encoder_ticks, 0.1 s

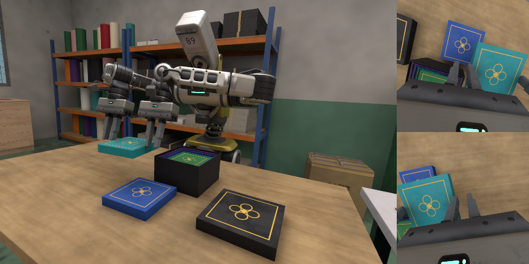R joints 104 26 -102 88 -92 75 -124, 538 -85 948, 29 3 -96, 12 -99 0, 20. L joints 93 25 -87 92 76 -90 74, 519 81 949, 30 4 -95, 12 -99 -1, 19. Torso joints 353. Base. Camera 949 459 1097, -87 -46 -19, -48 88 5
3228,2339,893,3053,1002,2904,642,20,3109,2331,1062,3096,2913,1024,2888,19,353,0,0,2048

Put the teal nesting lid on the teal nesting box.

3244,2298,897,3122,997,2921,773,20,3115,2440,1066,3225,2934,1022,2890,20,352,0,0,2048
